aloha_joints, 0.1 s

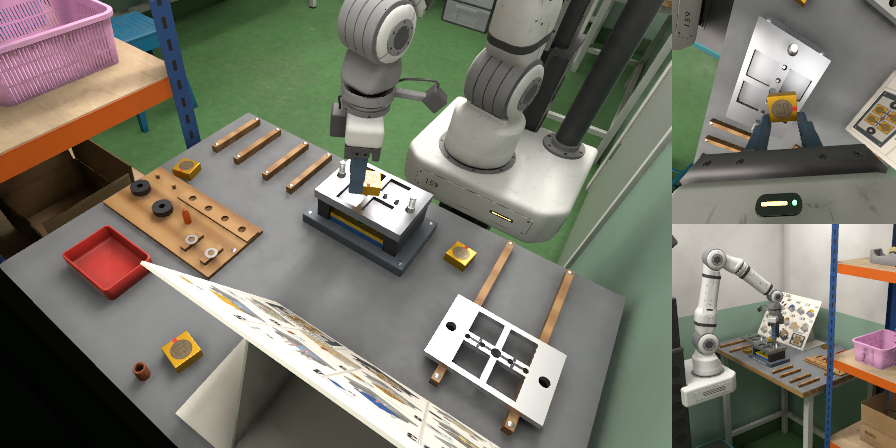R joints 13 4 126 0 50 45, 427 -85 128, 1 -1 -100, 84 54 0, 38. Torso joints 393. Camera 850 153 545, -57 -36 -74, -58 81 6
[0.224, 0.070, 2.196, -0.006, 0.865, 0.779, 0.34, 0.393]

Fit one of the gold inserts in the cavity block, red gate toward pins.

[0.208, -0.017, 2.279, -0.002, 0.880, 1.084, 0.00, 0.393]
